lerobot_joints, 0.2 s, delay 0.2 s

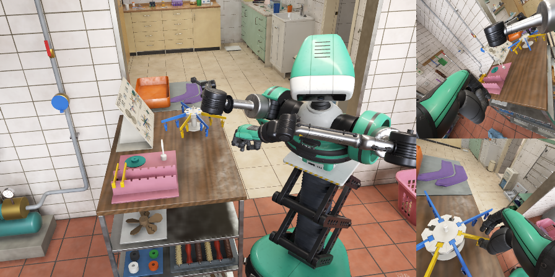R joints 119 16 87 122 -114 -38 43, 10 -664 137, 4 -31 -95, -98 -19 2, 14, tips 15 32 124, 24 61 125, 6 62 125, -10 40 65, -21 39 59. L joints -50 145 82 97 147 -46 -39, 453 -80 305, 0 -36 -93, -2 93 -36, 0, tips 21 -44 80, 17 -48 124, 6 -44 74, -10 -40 66, -22 -39 60. Torso joints 191. Base. Camera 1230 525 907, -62 -61 -49, -69 72 -4
{"right_j1.pos": 119.2, "right_j2.pos": 16.4, "right_j3.pos": 86.7, "right_j4.pos": 122.2, "right_j5.pos": -114.4, "right_j6.pos": -38.4, "right_j7.pos": 43.3, "right_grip.pos": 15, "right_thumb_x.pos": 15.2, "right_thumb_y.pos": 32.2, "right_thumb_z.pos": 124.4, "right_index_x.pos": 23.8, "right_index_y.pos": 60.8, "right_index_z.pos": 125.2, "right_middle_x.pos": 6.0, "right_middle_y.pos": 61.8, "right_middle_z.pos": 125.4, "right_ring_x.pos": -10.1, "right_ring_y.pos": 40.4, "right_ring_z.pos": 65.3, "right_little_x.pos": -21.2, "right_little_y.pos": 39.3, "right_little_z.pos": 59.4, "left_j1.pos": -50.2, "left_j2.pos": 145.3, "left_j3.pos": 82.3, "left_j4.pos": 97.4, "left_j5.pos": 147.0, "left_j6.pos": -45.8, "left_j7.pos": -38.6, "left_grip.pos": 0, "left_thumb_x.pos": 20.7, "left_thumb_y.pos": -43.9, "left_thumb_z.pos": 80.3, "left_index_x.pos": 17.2, "left_index_y.pos": -47.6, "left_index_z.pos": 124.5, "left_middle_x.pos": 5.8, "left_middle_y.pos": -43.7, "left_middle_z.pos": 74.3, "left_ring_x.pos": -9.9, "left_ring_y.pos": -40.0, "left_ring_z.pos": 66.4, "left_little_x.pos": -22.1, "left_little_y.pos": -38.6, "left_little_z.pos": 59.8, "t1.pos": 191.0, "forward.pos": 0.0, "left.pos": 0.0, "turn_left.pos": 0.0}

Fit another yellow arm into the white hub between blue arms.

{"right_j1.pos": 123.6, "right_j2.pos": 6.5, "right_j3.pos": 84.8, "right_j4.pos": 126.1, "right_j5.pos": -114.0, "right_j6.pos": -37.3, "right_j7.pos": 33.7, "right_grip.pos": 15, "right_thumb_x.pos": 14.8, "right_thumb_y.pos": 31.8, "right_thumb_z.pos": 124.4, "right_index_x.pos": 24.4, "right_index_y.pos": 60.8, "right_index_z.pos": 125.2, "right_middle_x.pos": 6.0, "right_middle_y.pos": 61.6, "right_middle_z.pos": 125.4, "right_ring_x.pos": -10.1, "right_ring_y.pos": 40.4, "right_ring_z.pos": 66.1, "right_little_x.pos": -20.7, "right_little_y.pos": 39.4, "right_little_z.pos": 59.6, "left_j1.pos": -50.4, "left_j2.pos": 145.3, "left_j3.pos": 82.3, "left_j4.pos": 97.4, "left_j5.pos": 147.0, "left_j6.pos": -45.7, "left_j7.pos": -38.7, "left_grip.pos": 0, "left_thumb_x.pos": 20.6, "left_thumb_y.pos": -44.3, "left_thumb_z.pos": 80.2, "left_index_x.pos": 17.5, "left_index_y.pos": -48.3, "left_index_z.pos": 124.4, "left_middle_x.pos": 5.9, "left_middle_y.pos": -43.1, "left_middle_z.pos": 74.5, "left_ring_x.pos": -9.9, "left_ring_y.pos": -40.0, "left_ring_z.pos": 66.3, "left_little_x.pos": -22.1, "left_little_y.pos": -38.6, "left_little_z.pos": 59.7, "t1.pos": 191.6, "forward.pos": 0.0, "left.pos": -0.1, "turn_left.pos": 0.0}
